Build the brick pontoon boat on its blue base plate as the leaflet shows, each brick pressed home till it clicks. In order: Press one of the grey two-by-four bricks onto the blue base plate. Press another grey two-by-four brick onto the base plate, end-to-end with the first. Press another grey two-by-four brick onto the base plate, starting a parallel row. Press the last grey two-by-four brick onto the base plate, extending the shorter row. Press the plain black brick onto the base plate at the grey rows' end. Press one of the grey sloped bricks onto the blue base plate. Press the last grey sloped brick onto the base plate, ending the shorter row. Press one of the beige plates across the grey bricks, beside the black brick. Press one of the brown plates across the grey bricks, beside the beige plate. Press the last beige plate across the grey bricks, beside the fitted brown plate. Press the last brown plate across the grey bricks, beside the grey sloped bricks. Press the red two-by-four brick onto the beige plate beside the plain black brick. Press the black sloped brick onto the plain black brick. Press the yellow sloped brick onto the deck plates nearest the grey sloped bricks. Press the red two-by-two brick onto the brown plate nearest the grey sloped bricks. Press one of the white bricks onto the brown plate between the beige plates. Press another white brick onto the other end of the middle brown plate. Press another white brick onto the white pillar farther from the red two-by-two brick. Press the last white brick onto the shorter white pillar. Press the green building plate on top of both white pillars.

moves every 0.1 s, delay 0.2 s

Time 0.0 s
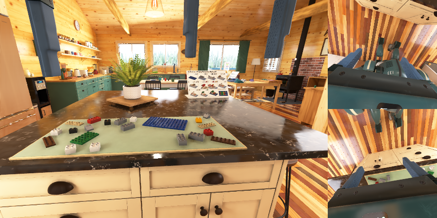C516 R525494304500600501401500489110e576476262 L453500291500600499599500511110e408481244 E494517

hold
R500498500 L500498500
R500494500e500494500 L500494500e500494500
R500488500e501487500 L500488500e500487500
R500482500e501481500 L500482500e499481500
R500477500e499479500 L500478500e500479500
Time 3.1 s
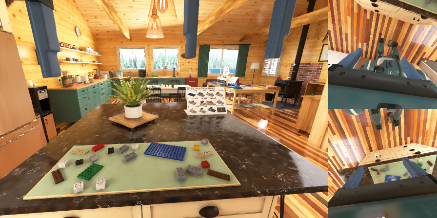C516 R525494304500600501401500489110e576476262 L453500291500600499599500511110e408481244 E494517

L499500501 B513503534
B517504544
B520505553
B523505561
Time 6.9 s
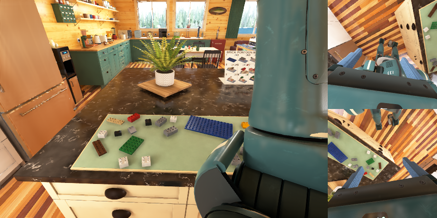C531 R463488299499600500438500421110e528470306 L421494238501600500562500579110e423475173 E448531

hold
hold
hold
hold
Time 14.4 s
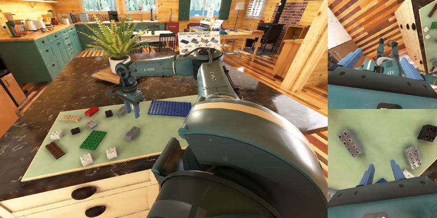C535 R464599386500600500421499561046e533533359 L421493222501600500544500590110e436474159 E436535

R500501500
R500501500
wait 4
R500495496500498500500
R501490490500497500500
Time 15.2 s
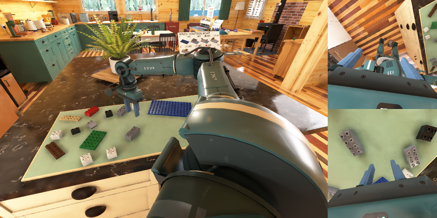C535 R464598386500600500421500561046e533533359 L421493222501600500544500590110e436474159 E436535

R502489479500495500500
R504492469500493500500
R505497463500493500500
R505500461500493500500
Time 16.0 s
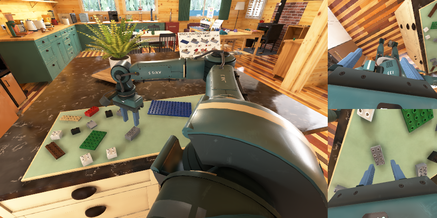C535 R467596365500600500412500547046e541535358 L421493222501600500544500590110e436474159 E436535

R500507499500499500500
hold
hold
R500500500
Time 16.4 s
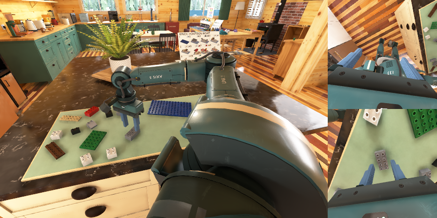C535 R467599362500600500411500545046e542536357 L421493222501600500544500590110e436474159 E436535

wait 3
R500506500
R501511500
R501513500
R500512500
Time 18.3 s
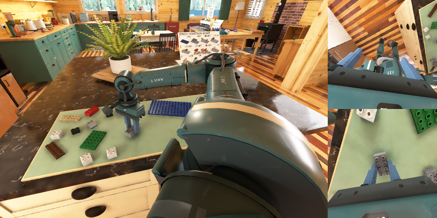C535 R468602364499600500415499552031e543537357 L421493222501600500544500590110e437474159 E436535

R525492547500528499500
R526496549501529500500
R525498548501528500500
R526500549501527500500
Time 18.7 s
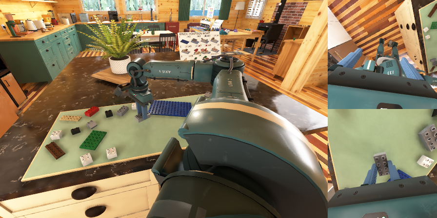C535 R477597382499600499440500580031e548539356 L421493222501600500544500590110e436474159 E436535

R525501549501528499500
R525502548501527499500
R523502545501526500500e485493505
R520504539501523500500e483493504
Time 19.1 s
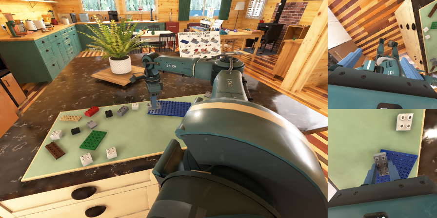C535 R488597403499600500478500597031e548539356 L421493222501600500544500590110e436474159 E436535

R515505531501518500500e483494504
R509507520501511500500
R505508510501506500500
R502507503
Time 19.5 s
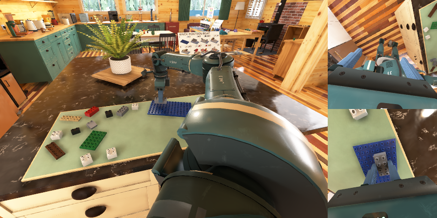C535 R496599418499600500508500600031e541536358 L421493222501600500544500590110e436474159 E436535

hold
hold
hold
hold
hold
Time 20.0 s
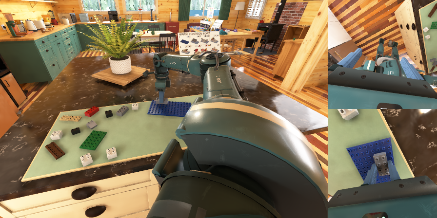C535 R497601420499600501511500599031e539537358 L421493222501600500544500590110e436474159 E436535

hold
R501503502
R502506504
R502507503
R501506501
R499503501
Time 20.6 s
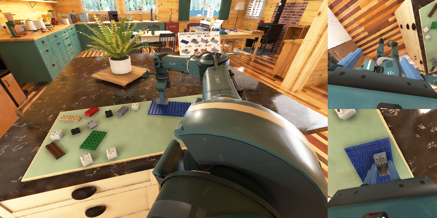C535 R497603421499600501512500599031e539537358 L421493222501600500544500590110e436474159 E436535

R498501501
R499501500
R501502498
R501505499
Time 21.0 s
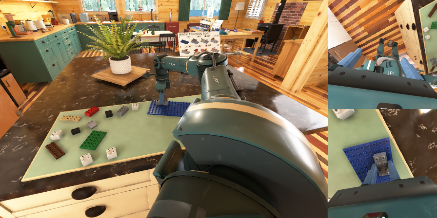C535 R497603421499600501511500599031e538537359 L421493222501600500544500590110e436474159 E436535

R501509500
R501512500
R501515500
R501515500
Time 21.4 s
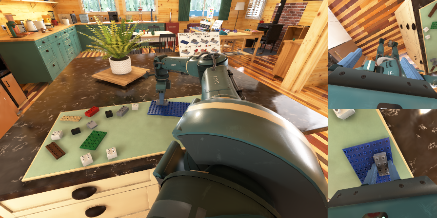C534 R497604422499600501511499599031e538537359 L421493222501600500544500590110e436474159 E436535

hold
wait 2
R501507500
R501502500499500499510
R501501500
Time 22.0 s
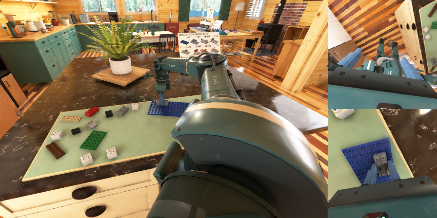C534 R497605422499600502511499599031e537537359 L421493222501600500544500590110e436474159 E436535

R501501500499500500500
hold
R500498500
R499491500
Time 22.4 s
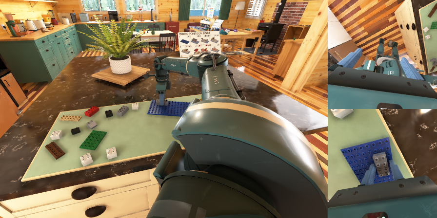C535 R497605421499600501511500599041e538537358 L421493222501600500544500590110e436474159 E436535

R501484499
R507482493500501500500
R515483485500502500505
R526486476500503500500
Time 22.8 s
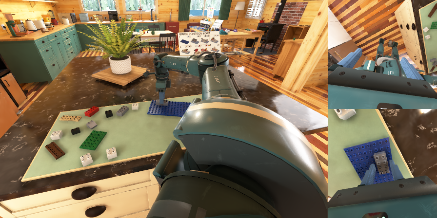C535 R497601421499600500511500599041e539537358 L421493222501600500544500590110e436474159 E436535

R534491469500504500500
R537495465500504500500e548528475
R539497463499504500500e543531472
R539499463499504499500e538528470
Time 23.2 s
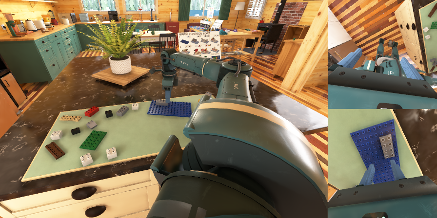C535 R507595412499600501515499599046e555542353 L421493222501600500544500590110e436474159 E436535

R539500463499504499500e536521467
R539501463499504499500e537508464
R539501463499503500500e537493462
R538501464499503500500e535490459
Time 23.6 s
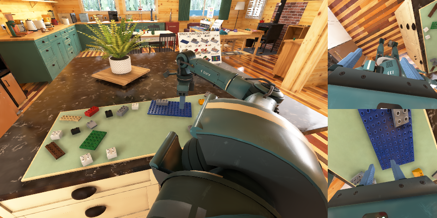C535 R524595396499600501521499598046e573553340 L421493222501600500544500590110e436474159 E436535

R536501466500503500500e529487461
R530504471500503499500
R524505478499502499500
R515507487499501500500
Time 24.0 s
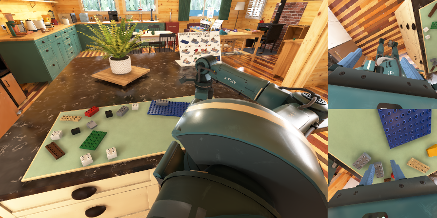C535 R540595381499600501526499597046e588551322 L421493222501600500544500590110e436474159 E436535

R507508493
R502506497
R501503500
hold
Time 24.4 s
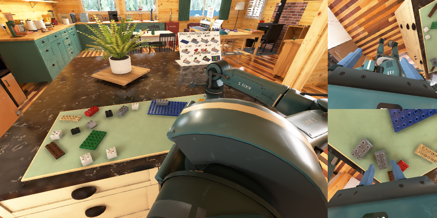C535 R547598374499600501528500596046e592550314 L421493222501600500544500590110e436474159 E436535

hold
hold
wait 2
R500506499499501501500
R500512498499502501500
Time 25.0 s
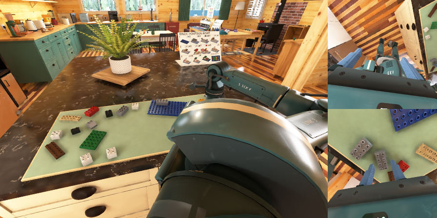C535 R547599374499600500528500596046e592550314 L421493222501600500544500590110e436474159 E436535

R500515499
R500514500
R500511500e499505500
R500508500500500500460
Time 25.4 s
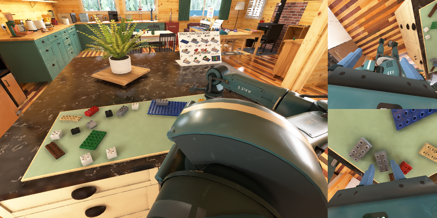C535 R547603374498600500529501596046e592550313 L421493222501600500544500590110e436474159 E436535

R500506500500500500460
R500504500500500500460
R500502500500500500464
hold
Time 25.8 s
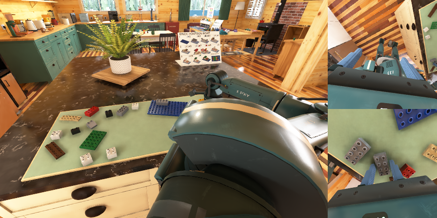C535 R547607374498600499529501596041e592552313 L421493222501600500544500590110e436474159 E436535

hold
R499493501
R497485503500499500500
R492477511500498500500
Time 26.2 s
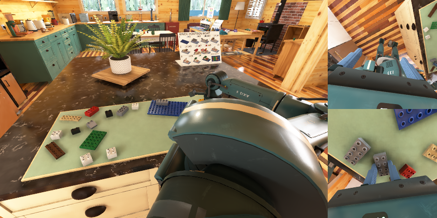C535 R547607374498600499529501596031e592552313 L421493222501600500544500590110e436474159 E436535

R486475520500497500500e488496525
R478479530500496500500e481496535
R472485537500495500500e475493541
R469491540500495500500e471491542
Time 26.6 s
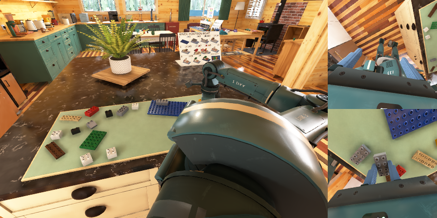C535 R543597380498600499526501597031e590550319 L421493222501600500544500590110e436474159 E436535

R469496541501496500500e468491540
R470499542501496500500e466492536
R470500541501496500500
R471501540501496500500
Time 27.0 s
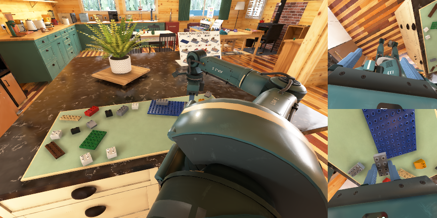C535 R531593395498600499520501598031e578546336 L421492222501600500544500590110e437474159 E436535

R473504537501496500500
R477505532501496500500
R482506525
R490508515501499500500
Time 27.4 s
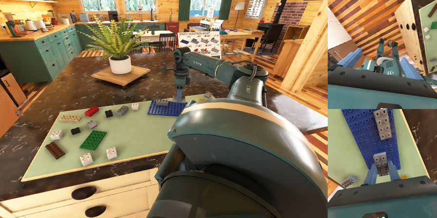C535 R517594413498600499514501599031e561542349 L421493222501600500544500590110e436474159 E436535

R496508507501499500500
R499506503
R500503501
hold
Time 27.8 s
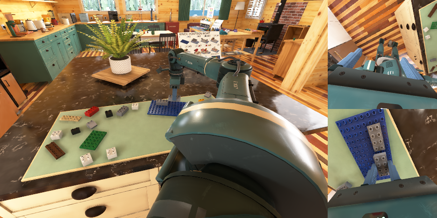C535 R513597419499600500512500599031e552540354 L421493222501600500544500590110e436474159 E436535

hold
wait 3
R500503500
R499507500500499500500
R499510500
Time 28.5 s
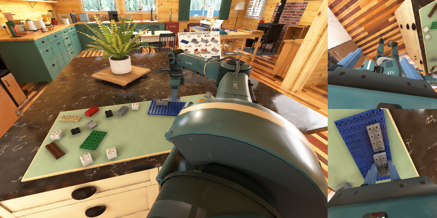C535 R513598419499600500512500599031e552540354 L421493222501600500544500590110e436474159 E436535

R500510500
R500508500
R500506500
R500506500
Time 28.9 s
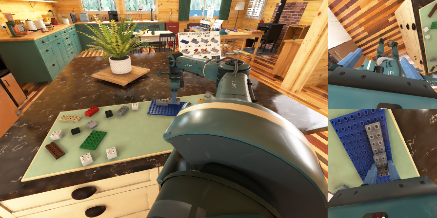C535 R513602419499600500511500599031e552540354 L421493222501600500544500590110e436474159 E436535

R499506500
R498504500
R498502501
R499502500
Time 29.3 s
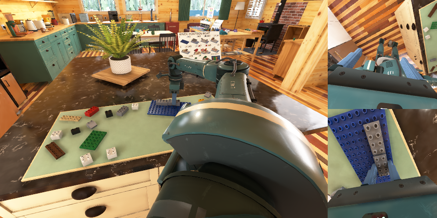C535 R513604419499600500511500599031e551541354 L421493222501600500544500590110e436474159 E436535

R500503499
R501505499
R500509499
R500512500
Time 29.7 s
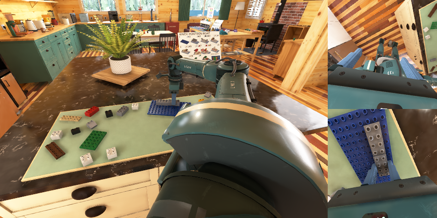C535 R513604419499600501511500599031e551541355 L421493222501600500544500590110e436474159 E436535

R501515500
R501515500
hold
hold
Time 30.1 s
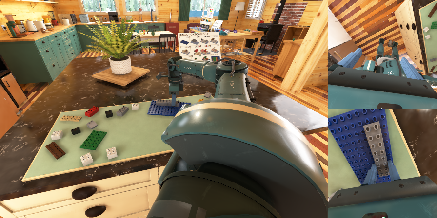C534 R513605420498600501511499599031e551541355 L421493222501600500544500590110e436474159 E436535

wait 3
R501507499
R501502499499500499510
R501501499
hold
hold
